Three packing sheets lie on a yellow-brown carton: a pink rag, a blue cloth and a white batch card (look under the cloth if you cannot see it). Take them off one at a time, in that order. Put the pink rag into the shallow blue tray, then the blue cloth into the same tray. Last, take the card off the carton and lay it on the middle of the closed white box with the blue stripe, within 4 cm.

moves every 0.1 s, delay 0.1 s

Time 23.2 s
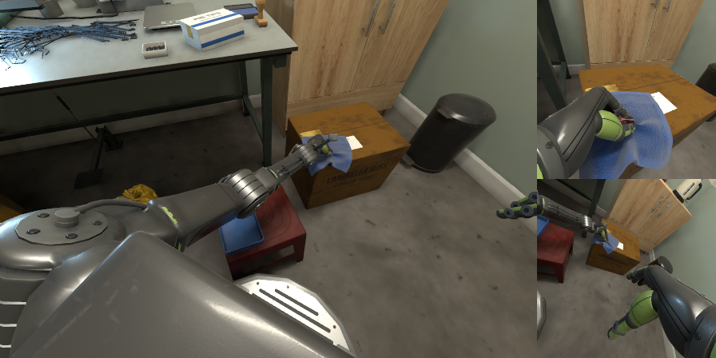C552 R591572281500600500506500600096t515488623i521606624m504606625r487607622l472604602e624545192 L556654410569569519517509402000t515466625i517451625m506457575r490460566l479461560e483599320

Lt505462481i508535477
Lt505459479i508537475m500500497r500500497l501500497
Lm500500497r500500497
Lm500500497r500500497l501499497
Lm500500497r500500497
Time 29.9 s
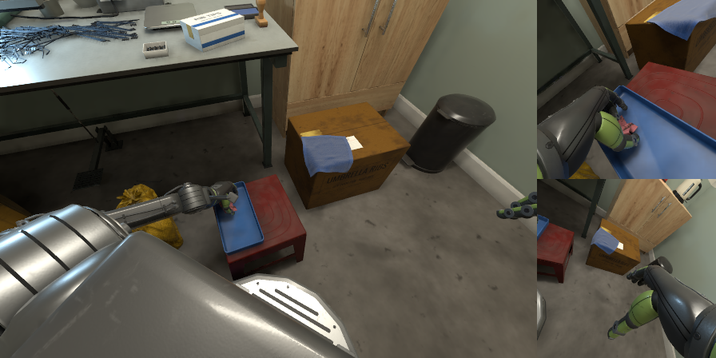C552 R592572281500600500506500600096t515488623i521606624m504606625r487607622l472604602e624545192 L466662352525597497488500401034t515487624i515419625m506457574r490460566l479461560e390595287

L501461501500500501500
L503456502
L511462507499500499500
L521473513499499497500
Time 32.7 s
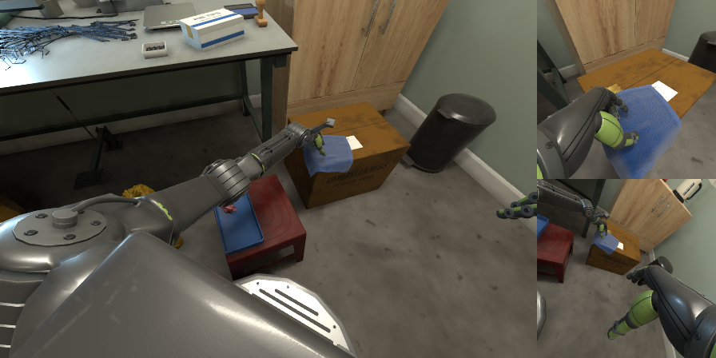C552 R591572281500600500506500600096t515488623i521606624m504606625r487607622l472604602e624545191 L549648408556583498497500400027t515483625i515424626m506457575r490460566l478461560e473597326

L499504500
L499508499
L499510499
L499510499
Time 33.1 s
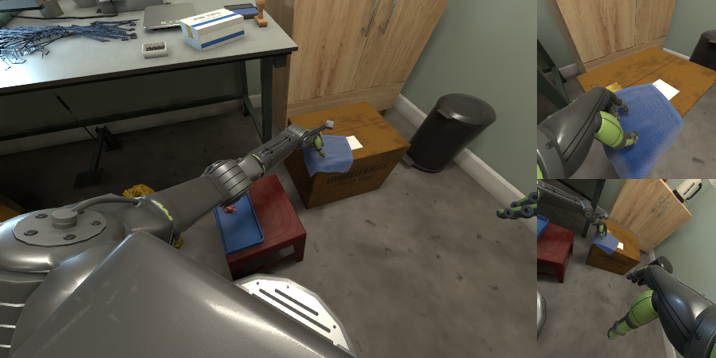C552 R591572281500600500506500600096t515488623i521606624m504606625r487607622l472604602e624545192 L549650408556583498497500400027t515483625i515424626m506457575r490460566l478461560e474597326

L499510500
L499509500
L499505500
hold
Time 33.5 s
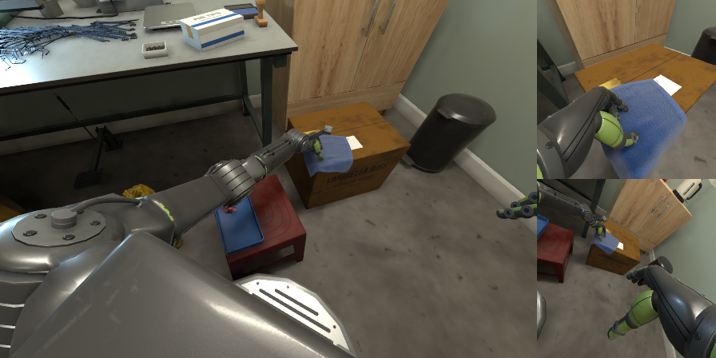C552 R591572281500600500506500600096t515488623i521606624m504606625r487607622l472604602e624545191 L548654408556583499497500400027t515483625i515424626m506457575r490460566l478461560e476596325

L499503500499500500500
hold
hold
Lt498499500i499498500
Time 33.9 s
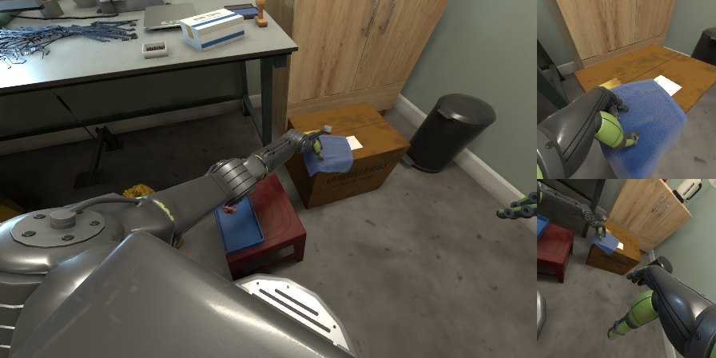C552 R591572281500600500506500600096t515488623i521606624m504606625r487607622l472604602e624545192 L548655408557582498497500400028t516483625i516425626m506457575r490460566l478461560e476596326

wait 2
Lt498498499i499498499
Lt499495500i500503500
Li500504500
Lt500495500
L499504499t499495500i500505500
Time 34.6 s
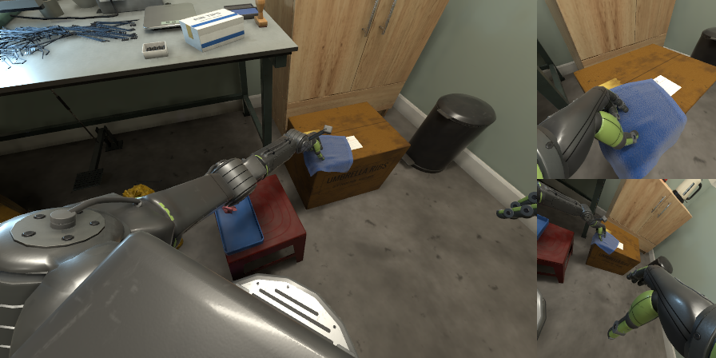C552 R591572281500600500506500600096t515488623i521606624m504606625r487607622l472604602e624545192 L549655408557582498497500400024t516481625i515426625m506457575r490460566l478461560e476596326

Lt499495500i500505500
Lt499495500i500505500
Lt499495500i500505500
Lt499494500i500505500
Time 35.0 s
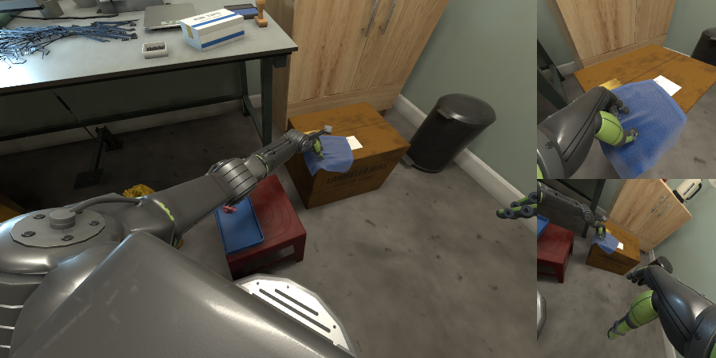C552 R591572281500600500506500600096t515488623i521606624m504606625r487607622l472604602e624545192 L549655409557582498497500400018t516476625i515430626m506457575r490460566l478461560e477596326

Lt499494500i500505500
Lt499494500i500506500
Lt498494500i500506500
Lt498494499i500507499
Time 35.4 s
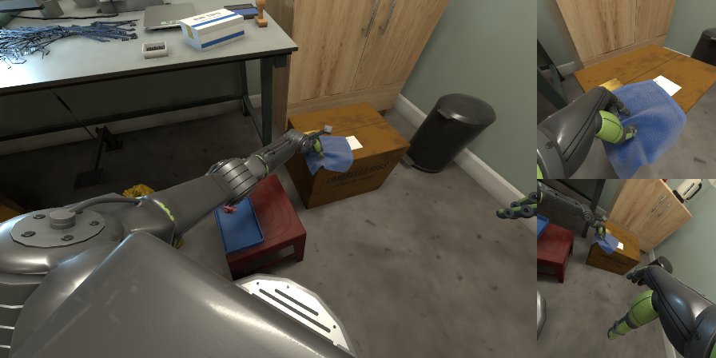C552 R591572281500600500506500600096t515488623i521606624m504606625r487607622l472604602e624545192 L549655409557582498497500400010t517471625i516435626m506457575r490460566l478461560e477596326

Lt498493499i500507499
Lt498494499i500506500
Lt498495500
Lt499495500i501505500
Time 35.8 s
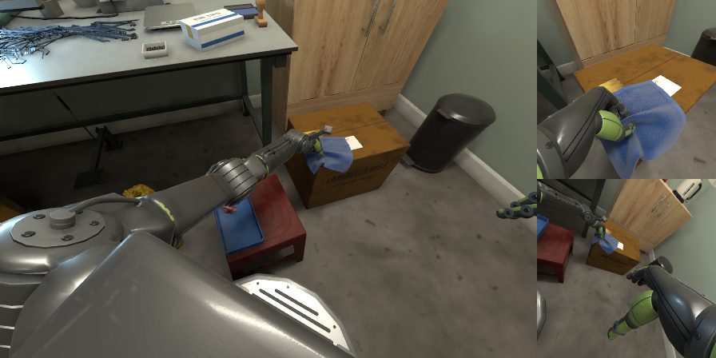C552 R591572281500600500506500600096t515488623i521606624m504606625r487607622l472604602e624545192 L549655408557582498497500400000t517464625i516442626m506457575r490460566l478461560e477596326

Lt499494499i501507499
Lt498493499i501508499
Lt499492498i501508498m500500499l501500499
L498504498t501476491i504523491m500500497r500500498l501500498
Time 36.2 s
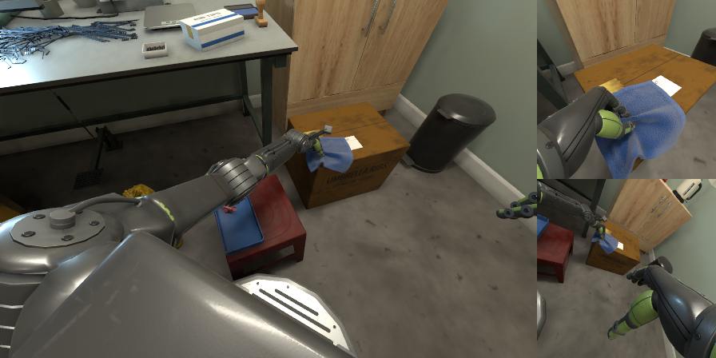C552 R591572281500600500506500600096t515488623i521606624m504606625r487607622l472604602e624545192 L549654409557582498497500400000t517463626i516444627m506457575r490460566l478461560e477596326

Lt503462482i507535481r500500497l501500497
Lt504456476i509539475m500500497r500500497
Lm500500497r500500497l501500497
Lm500500497r500500497
